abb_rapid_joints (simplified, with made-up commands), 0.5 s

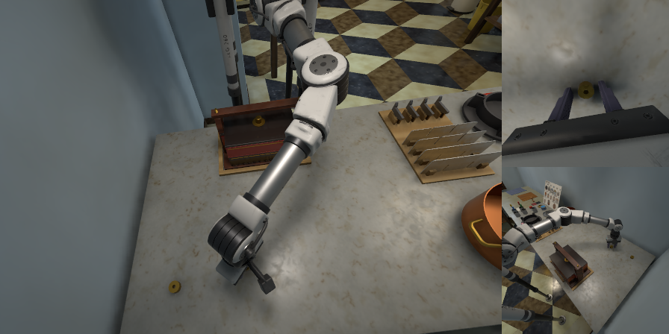R joints -15 88 106 60 84 75 -95, 869 -162 12, 0 -1 -100, 76 -64 1, 48. Torso joints 667. Base. Camera 990 -103 623, -56 -2 -83, 9 99 -9
MoveAbsJ [-15.0,87.7,105.7,60.2,83.9,74.9,-94.6], v10, fine, tool0;
g_MoveTo 48.0;
Set_torso [667.4];
Set_base [0.0,0.0,0.0];

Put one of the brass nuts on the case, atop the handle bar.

g_MoveTo 0.3;
